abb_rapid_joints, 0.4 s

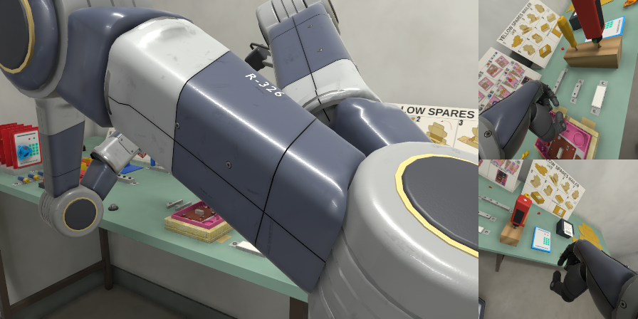R joints 61 69 -77 131 51 -90 49, 406 -171 241, 0 0 -100, 99 17 0, 4, tips 18 33 106, 18 61 108, 6 44 74, -10 40 66, -21 39 59. L joints -14 4 30 120 14 -89 -23, 421 239 115, 0 0 -100, -98 18 0, 4, tips 17 -33 107, 18 -61 108, 7 -44 74, -10 -40 66, -21 -39 60. Torso joints 621. Base. Camera 48 -581 428, 42 87 -27, 90 -44 -1
T_ROB_R: MoveAbsJ [61.2,68.6,-77.4,130.6,51.1,-89.7,49.2], vmax, fine, tool0;
T_ROB_R: g_MoveTo 4.4;
T_ROB_R: Set_thumb [17.9,32.9,106.3];
T_ROB_R: Set_index [17.9,61.0,108.2];
T_ROB_R: Set_middle [6.5,43.6,74.2];
T_ROB_R: Set_ring [-9.9,40.1,66.0];
T_ROB_R: Set_little [-21.5,38.8,59.3];
T_ROB_L: MoveAbsJ [-13.8,3.9,30.4,119.9,14.2,-89.3,-23.3], vmax, fine, tool0;
T_ROB_L: g_MoveTo 4.3;
T_ROB_L: Set_thumb [17.4,-33.0,106.9];
T_ROB_L: Set_index [18.2,-60.9,108.2];
T_ROB_L: Set_middle [6.6,-43.7,74.5];
T_ROB_L: Set_ring [-9.7,-39.9,66.0];
T_ROB_L: Set_little [-21.0,-38.6,59.6];
Set_torso [621.2];
Set_base [0.0,0.0,0.0];

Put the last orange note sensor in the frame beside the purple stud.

T_ROB_R: MoveAbsJ [61.1,68.7,-77.4,130.7,51.1,-89.8,49.3], vmax, fine, tool0;
T_ROB_R: g_MoveTo 4.5;
T_ROB_R: Set_thumb [18.0,32.2,106.3];
T_ROB_R: Set_index [17.6,60.9,108.2];
T_ROB_R: Set_middle [6.4,43.8,73.7];
T_ROB_R: Set_ring [-10.0,40.7,65.5];
T_ROB_R: Set_little [-21.2,38.9,59.3];
T_ROB_L: MoveAbsJ [-13.8,3.8,30.4,120.0,14.3,-89.3,-23.3], vmax, fine, tool0;
T_ROB_L: g_MoveTo 4.1;
T_ROB_L: Set_thumb [17.3,-32.3,106.8];
T_ROB_L: Set_index [17.4,-61.2,108.1];
T_ROB_L: Set_middle [6.6,-43.9,74.5];
T_ROB_L: Set_ring [-9.8,-39.7,66.0];
T_ROB_L: Set_little [-20.6,-38.5,59.0];
Set_base [11.7,1.6,-9.1];
